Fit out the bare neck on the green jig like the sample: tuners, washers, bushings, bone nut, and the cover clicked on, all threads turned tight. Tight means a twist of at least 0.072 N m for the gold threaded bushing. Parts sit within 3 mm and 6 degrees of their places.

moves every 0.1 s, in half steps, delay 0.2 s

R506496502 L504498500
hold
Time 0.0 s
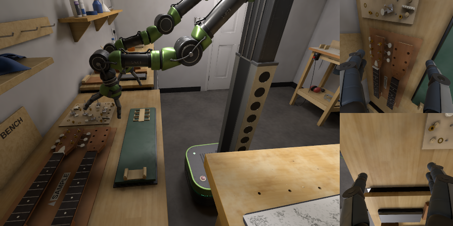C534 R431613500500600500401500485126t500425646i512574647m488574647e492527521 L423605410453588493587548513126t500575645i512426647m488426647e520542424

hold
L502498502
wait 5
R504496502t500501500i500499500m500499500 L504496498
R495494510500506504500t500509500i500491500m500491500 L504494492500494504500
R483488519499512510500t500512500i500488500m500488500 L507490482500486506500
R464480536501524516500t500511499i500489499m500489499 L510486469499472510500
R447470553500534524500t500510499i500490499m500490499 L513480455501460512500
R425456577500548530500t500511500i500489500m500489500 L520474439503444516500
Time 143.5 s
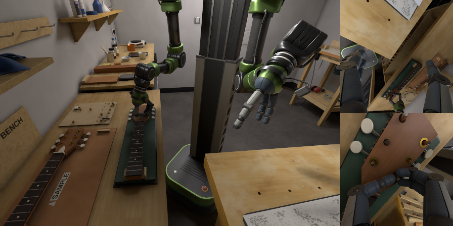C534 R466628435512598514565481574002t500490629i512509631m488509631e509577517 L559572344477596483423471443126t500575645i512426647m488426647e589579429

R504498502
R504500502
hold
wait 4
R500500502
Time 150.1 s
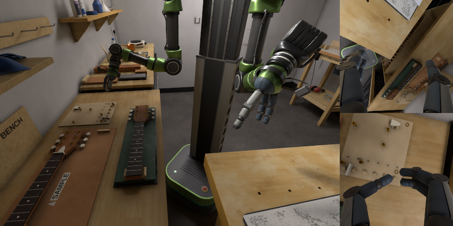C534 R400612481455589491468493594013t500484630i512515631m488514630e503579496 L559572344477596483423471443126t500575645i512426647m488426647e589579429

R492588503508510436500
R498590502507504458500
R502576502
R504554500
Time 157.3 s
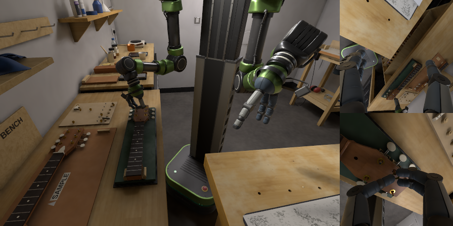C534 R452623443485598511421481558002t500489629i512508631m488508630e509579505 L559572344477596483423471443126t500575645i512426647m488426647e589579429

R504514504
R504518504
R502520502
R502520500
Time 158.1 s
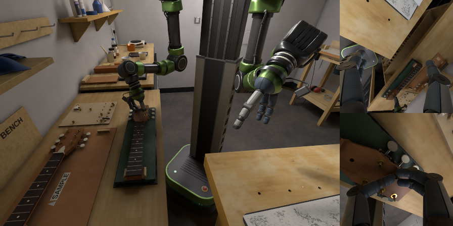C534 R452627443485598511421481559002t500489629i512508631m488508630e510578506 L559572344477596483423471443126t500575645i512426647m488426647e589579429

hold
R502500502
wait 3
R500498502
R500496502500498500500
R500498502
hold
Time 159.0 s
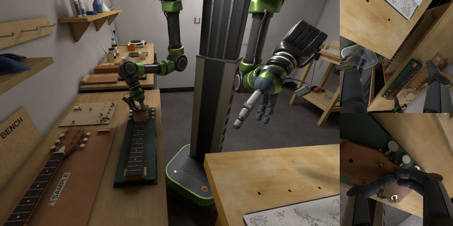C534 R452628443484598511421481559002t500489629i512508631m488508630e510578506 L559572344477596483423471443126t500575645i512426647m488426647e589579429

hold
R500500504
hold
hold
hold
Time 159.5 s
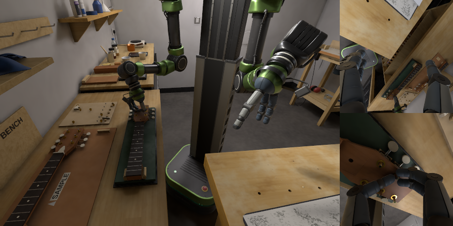C534 R452628443484598511421481558002t500489629i512508631m488508630e510578506 L559572344477596483423471443126t500575645i512426647m488426647e589579429

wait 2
Rm500499500
Rt500499500i500502499m500502500
Rt500496500i500505499m500505500
Ri500506500m500506500
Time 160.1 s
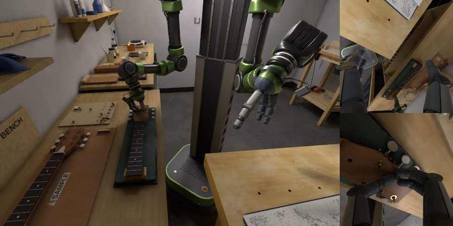C534 R452628444484598511421481558002t500489629i512508631m488508631e510578506 L559572344477596483423471443126t500575645i512426647m488426647e589579429

Rt500497500
Rt500498500
R500488502498500500500t500491501i500508500m500508500
R502468502496500502500t500480500i500516500m500516500
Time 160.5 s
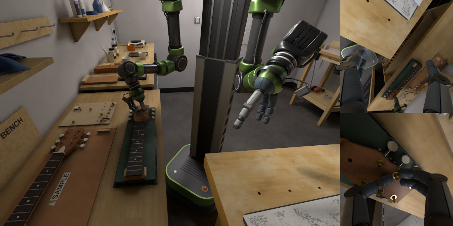C534 R452628444484598511421481558011t500485629i512513631m488514631e510578506 L559572344477596483423471443126t500575645i512426647m488426647e589579429

R492442507496504504500t500473508i500523508m500523508
R475420514494512506500t500477516i500521515m500520515
R444422529494526508500t500487514
R411446540496542508500i500508507m500508507
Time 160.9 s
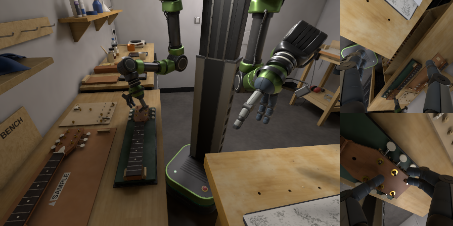C534 R451621444483598509422481560060t500459638i512536639m488536639e510578506 L559572344477596483423471443126t500575645i512426647m488426647e589579429

R384472553498554506500m500504503
R370488558502562502500
R366494562504566500500
R364496562504566500500
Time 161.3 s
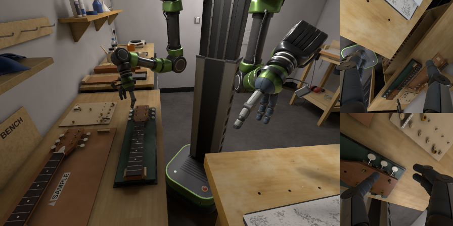C534 R435614451483598512440480578073t500454646i512544646m488544646e506579500 L559572344477596483423471443126t500575645i512426647m488426647e589579429

R364496562504566502500
R366496562504566506500
R366496562503566508500
R366496562503564510500
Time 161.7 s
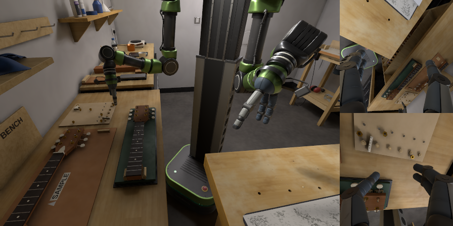C534 R414614461489598519472479594073t500454646i512544646m488544647e493579494 L558572344477596483423471443126t500575645i512426647m488426647e589579429

R364496562503564512500
R366496562503564514500
R366496562503564516500
R366496562503564516500
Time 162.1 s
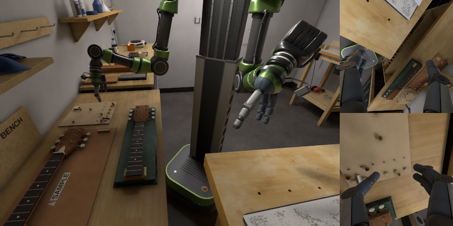C534 R392613470492597524507477597073t500454646i512544646m488544647e480578492 L559572344477596483423471443126t500575645i512426647m488426647e589579429

R366496560503564516500
R366494560503564516500
R376510554505560516500
R393536547505550516500
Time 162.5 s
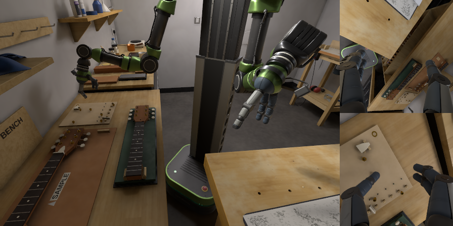C534 R371613480494596528542477588073t500454646i512544646m488544647e466573492 L558572344477596483423471443126t500575645i512426647m488426647e589579429

R424560533503536512500
R457572519501522508500
R484566507
R498550502
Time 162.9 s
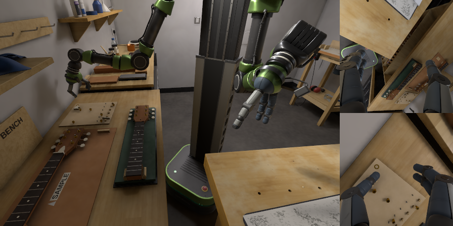C534 R357618487495595531562478575073t500454646i512544646m488544647e457570492 L558572344477596483423471443126t500575645i512426647m488426647e589579429

R502532500
R502518498
hold
hold
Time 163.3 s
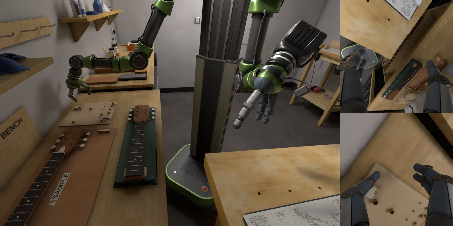C534 R356627487495595532565479573073t500454646i512544646m488544647e456569492 L558572344477596483423471443126t500575645i512426647m488426647e589579429

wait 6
R504498500
hold
hold
hold
hold
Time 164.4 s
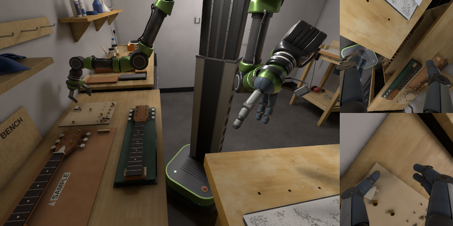C534 R356627487494595532565479574073t500454646i512544646m488544647e456569492 L558572344477596483423471443126t500575645i512426647m488426647e589579429

R502504500502500502500
R502512500
R502520500
R502522500
R502516502
R502510502
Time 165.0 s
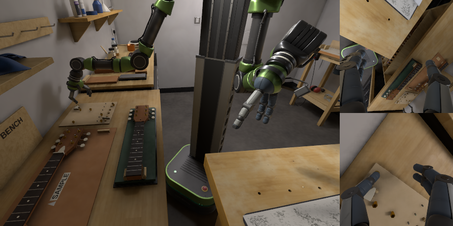C534 R356630487494594532565479573073t500454646i512544646m488544647e457569491 L558572344477596483423471443126t500575645i512426647m488426647e589579429

R502504502
hold
R504502500
hold
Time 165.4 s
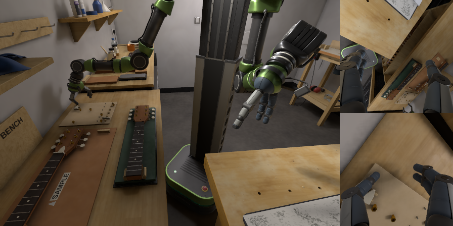C534 R356631487494594532565479573073t500455646i512544646m488544647e457569491 L558572344477596483423471443126t500575645i512426647m488426647e589579429

hold
R508502504
R513502509
R517502513
R519502513
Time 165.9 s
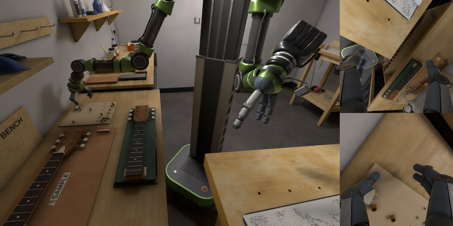C534 R356631487493594532565480573074t500453646i512544646m488544647e457570492 L558572344477596483423471443126t500575645i512426647m488426647e589579429

R515502511t500502500
R511502509t500503500
hold
Rt500503500
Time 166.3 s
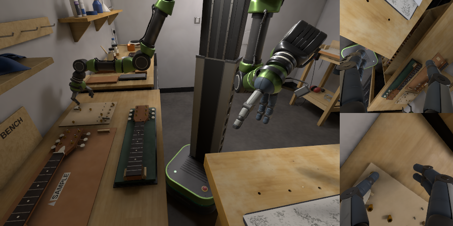C534 R358631488493595532565480573074t500453645i512544646m488544647e459571492 L559572344477596483423471443126t500575645i512426647m488426647e589579429

Rt500503500
hold
R504490502t500509491i500491489m500492489
R504470502500500498500t500513485i500488484m500488484
R492450494488506499500t500511486i500489487m500489486
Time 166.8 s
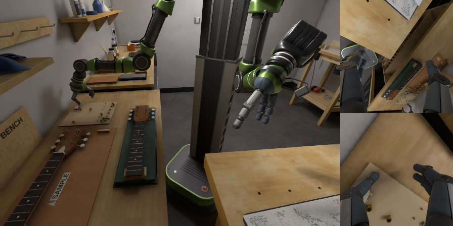C534 R358631489493595532565480573072t500455645i512543646m488544646e459571492 L558572344477596483423471443126t500575645i512426647m488426647e589579429

R477440479470516500500t500510492i500490494m500490493
R466458466452526499500t500510497i500490498m500490498
R458496459442532498500t500510499i500487499m500487499
R464532464448528497500t500513500i500488500m500488500
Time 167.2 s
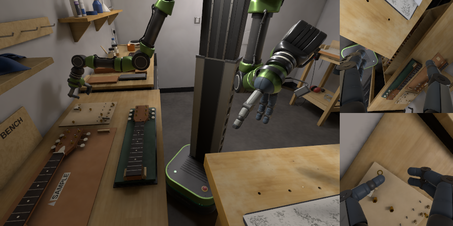C534 R356624486495598521569488571038t500472630i512526631m488527631e457570493 L558572344477596483423471443126t500575645i512426647m488426647e589579429

R477554479466520498500t500502499i500499499m500499499
R491554489t500502500i500498500m500498500
R500542498t500502500
R502526500t500503499i500497500m500497500
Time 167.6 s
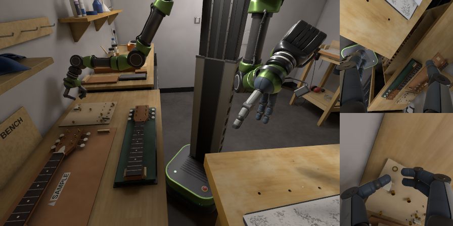C534 R351629481498600500578502563021t500480629i512518630m488519630e452567495 L558572344477596483423471443126t500575645i512426647m488426647e589579429

R502514500t500501500i500499500m500499500
R502506500t500501500i500499500m500499500
Rt500502500i500498500m500498500
Rt500501500i500499500m500499500
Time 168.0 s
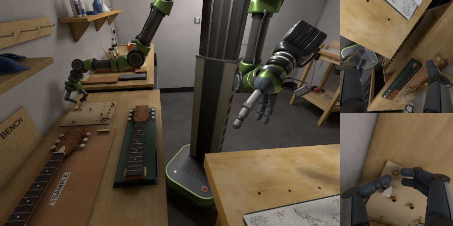C534 R351634481498600498578503562017t500482629i512516630m488517630e452567495 L558572344477596483423471443126t500575645i512426647m488426647e589579429

Rt500502500i500499500m500498500
Ri500499500m500499500
Rt500499500i500500501m500500501
Rt500500501i500499500m500499500
hold
Rt500501500
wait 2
R502502500
R504506498
R504512498
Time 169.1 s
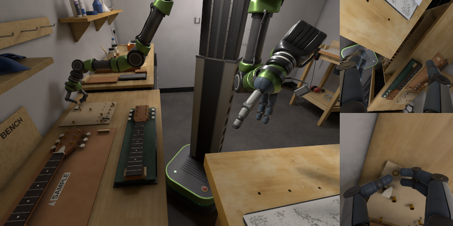C534 R351635481498600498578503562013t500484630i512514631m488514630e452567495 L558572344477596483423471443126t500575645i512426647m488426647e589579429

R502516498
R502516500
R502508500
hold
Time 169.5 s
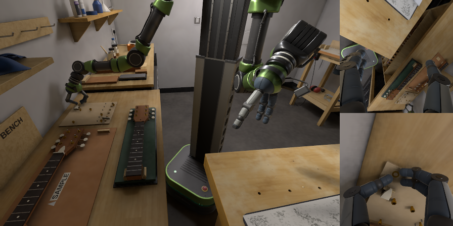C534 R351637480498600498578503562013t500484630i512514631m488514630e451567495 L558572344477596483423471443126t500575645i512426647m488426647e589579429

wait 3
R502500500
R502502500498500502500
hold
R502502502
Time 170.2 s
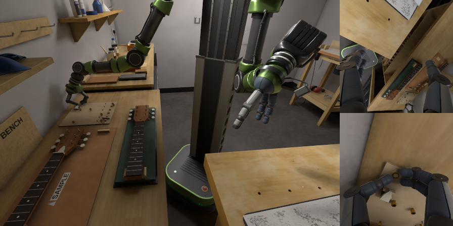C534 R351638480498600498578503562013t500485629i512514631m488514630e451567495 L558572344477596483423471443126t500575645i512426647m488426647e589579429

R504502502
hold
hold
Rt500504500i500495500m500495500
R502502500502500498500
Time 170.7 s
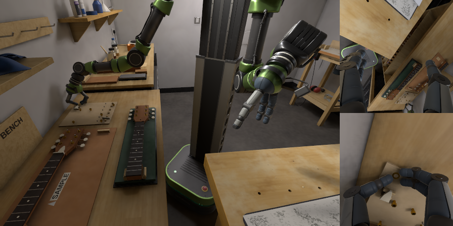C534 R351638480497600497578504562012t500485629i512514630m488514630e451567495 L558572344477596483423471443126t500575645i512426647m488426647e589579429

Rt500505500i500495500m500495500
R504500500t500504500i500495500m500495500
Rt500504500i500495500m500495500
Rt500502500i500496500m500496500
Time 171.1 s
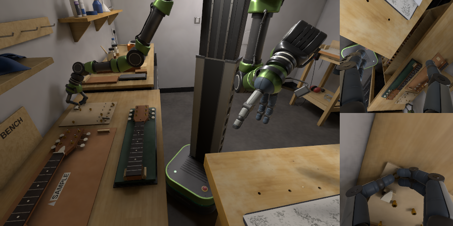C534 R351638480497600498578503562003t500489629i512508631m488508631e451566495 L558572344477596483423471443126t500575645i512426647m488426647e589579429

Rt500501499i500499499m500500499
R504502502
hold
Rt500502499m500499499
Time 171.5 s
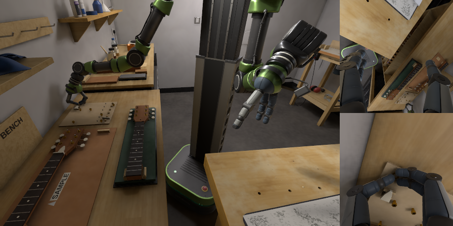C534 R351638480497600498578503562002t500488630i512507631m488507631e451567495 L558572344477596483423471443126t500575645i512426647m488426647e589579429

R504496502
R504478502
R504452502
R506412498500498500500
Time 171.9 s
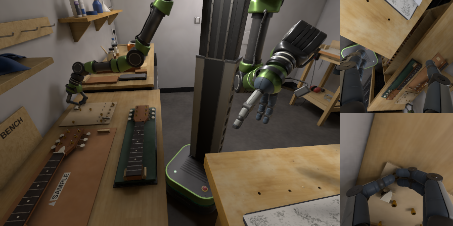C534 R351638480498600498578503562002t500488629i512508631m488508630e451567495 L558572344477596483423471443126t500575645i512426647m488426647e589580429

R518388495500492500500
R557402486504478500500
R600436474506464502500
R632468466508450502500
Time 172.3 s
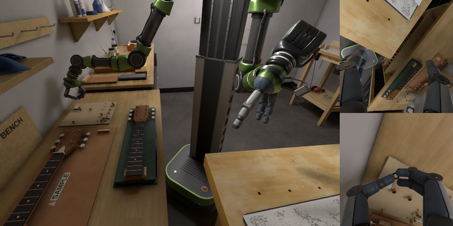C534 R352625480497600498577503564002t500489629i512508631m488508630e453568495 L558572344477596483423471443126t500575645i512426647m488426647e589579429

R647484461510444503500
R651492461510440501500
R651496459510440499500
R651496459510440499500
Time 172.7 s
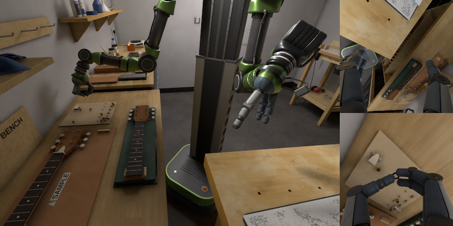C534 R374619474495600503555500584002t500489629i512508631m488508630e472576494 L559572344477596483423471443126t500575645i512426647m488426647e589579429

R651496459510440499500
R653496462510438497500
R653498462510438497500
R653498462512438495500
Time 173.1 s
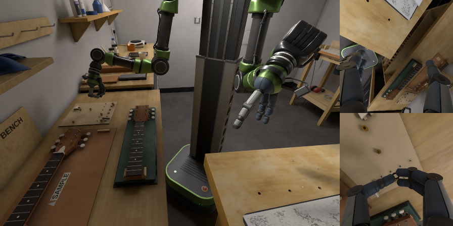C534 R398618468494600507525495597002t500489629i512508631m488508630e489579495 L558572344477596483423471443126t500575645i512426647m488426647e589579429

R651498461512440495500
R651496461512440495500
R651496461510440495500
R651496461510440493500
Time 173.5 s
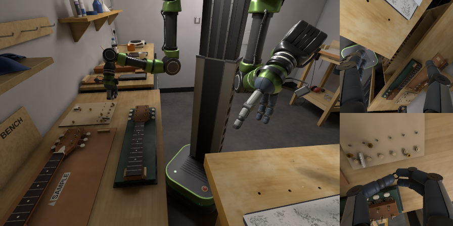C534 R421618461492599512493487599002t500489629i512508631m488508630e504579498 L559572344477596483423471443126t500575645i512426647m488426647e589579429

R647500463510442493500
R624512470510450493500
R596526476508462495500
R559532486504476496500
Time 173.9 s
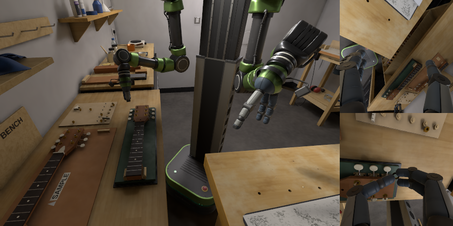C534 R444618455491598516462482591002t500489629i512508631m488508630e515578505 L559572344477596483423471443126t500575645i512426647m488426647e589579429

R530528494
R512520499
R504512500
hold
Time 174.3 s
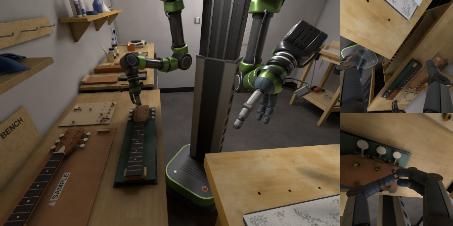C534 R451622453490598517453481586002t500489629i512508631m488508630e517577509 L559572344477596483423471443126t500575645i512426647m488426647e589579429

hold
R500500502
hold
hold
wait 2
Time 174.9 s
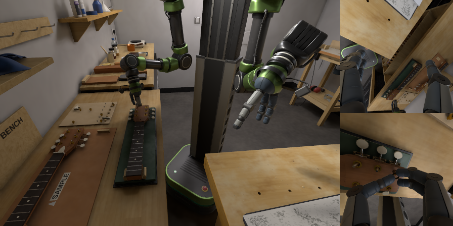C534 R451623453491598517453481586002t500489629i512508631m488508630e517577509 L559572344477596483423471443126t500575645i512426647m488426647e589579429

hold
hold
R500500504
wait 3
R502502502
R504506502
R504512502
R502518502
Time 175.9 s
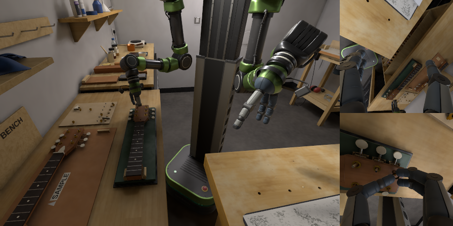C534 R451623453491598517453481586002t500489629i512508631m488508630e517577509 L559572344477596483423471443126t500575645i512426647m488426647e589579429

R502520502
R502520502
R502516502
R502512502
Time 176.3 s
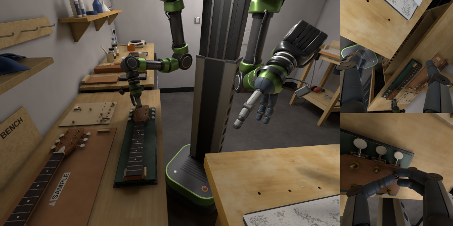C534 R451626454491598517453481586002t500489629i512508631m488508630e518577509 L559572344477596483423471443126t500575645i512426647m488426647e589579429

hold
hold
hold
hold
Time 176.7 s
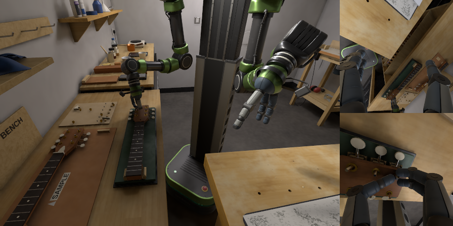C534 R451628454491598517453481586002t500489629i512508631m488508630e518577510 L559572344477596483423471443126t500575645i512426647m488426647e589579429

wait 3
Rt500501500m500499500
Rt500501500i500499500m500499500
Rt500498500i500502500m500502500
Rt500497500i500503500m500503500
Rt500495500i500505500m500505500
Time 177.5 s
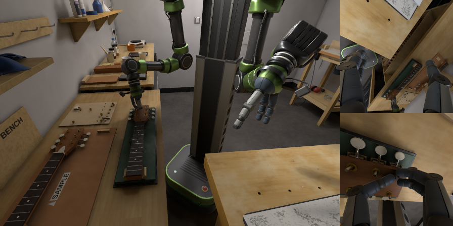C534 R451628454491598517453481586002t500488629i512508631m488508631e518577510 L559572344477596483423471443126t500575645i512426647m488426647e589579429

hold
Rt500496500
hold
R500490500t500497501
